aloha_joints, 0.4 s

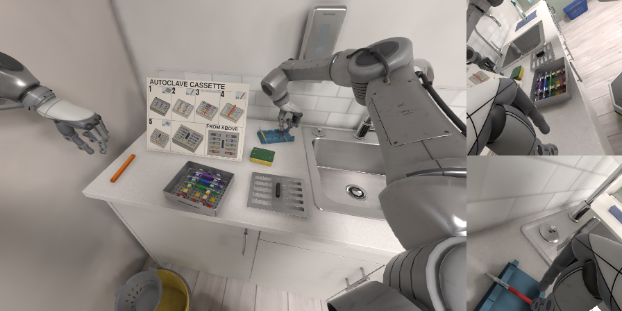R joints 97 56 -115 54 -88 85 -68, 719 -465 60, 1 6 -100, -16 -99 -6, 3, tips 16 36 134, 17 64 136, 7 47 80, -11 44 71. L joints 110 64 -125 77 -15 70 79, 629 232 173, 0 0 -100, 24 97 0, 7, tips 16 -34 134, 17 -67 135, 7 -47 80, -11 -43 71. Torso joints 693. Base. Head -18 41. Camera 137 -26 490, 72 -23 -66, -30 -95 0
[1.914, 1.121, -2.178, 1.351, -0.267, 1.215, 1.379, 0.07, 0.016, -0.034, 0.134, 0.017, -0.067, 0.135, 0.007, -0.047, 0.080, -0.011, -0.043, 0.071, 1.688, 0.981, -2.010, 0.937, -1.532, 1.483, -1.181, 0.03, 0.016, 0.036, 0.134, 0.017, 0.064, 0.136, 0.007, 0.047, 0.080, -0.011, 0.044, 0.071, 0.693, 0.000, 0.000, 0.000, -0.309, 0.710]

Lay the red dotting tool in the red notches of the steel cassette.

[1.913, 1.121, -2.178, 1.350, -0.266, 1.215, 1.379, 0.06, 0.016, -0.034, 0.135, 0.016, -0.067, 0.135, 0.007, -0.047, 0.080, -0.011, -0.043, 0.071, 1.662, 0.961, -2.008, 0.921, -1.534, 1.464, -1.170, 0.03, 0.016, 0.037, 0.134, 0.017, 0.064, 0.136, 0.007, 0.047, 0.080, -0.011, 0.044, 0.070, 0.693, 0.000, 0.000, 0.000, -0.307, 0.709]
